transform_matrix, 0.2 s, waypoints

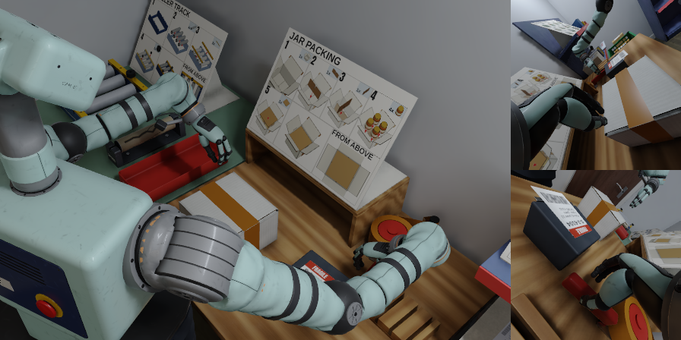R 449 -411 63, 2 4 -100, 27 96 5, 36, tips 13 15 104, 18 64 105, 4 63 105. L 520 24 184, -2 -18 -98, 6 98 -18, 4, tips 13 -31 105, 18 -48 105, 4 -48 105. Base. Camera -352 -512 1084, 66 33 -68, 44 -90 0
right matrix: -0.964 0.266 0.016 0.449 0.267 0.963 0.043 -0.411 -0.004 0.046 -0.999 0.063; gripper: 0.036; thumb: 0.013 0.015 0.104; index: 0.018 0.064 0.105; middle: 0.004 0.063 0.105
left matrix: -0.998 0.063 -0.018 0.520 0.065 0.982 -0.176 0.024 0.007 -0.177 -0.984 0.184; gripper: 0.004; thumb: 0.013 -0.031 0.105; index: 0.018 -0.048 0.105; middle: 0.004 -0.048 0.105
base: 0.000 0.000 0.000

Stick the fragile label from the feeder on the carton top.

right matrix: -0.975 0.219 0.041 0.424 0.219 0.976 -0.010 -0.394 -0.042 -0.001 -0.999 0.090; middle: 0.004 0.064 0.105
left matrix: -0.998 0.062 -0.018 0.519 0.065 0.982 -0.176 0.024 0.007 -0.177 -0.984 0.184; index: 0.017 -0.048 0.105
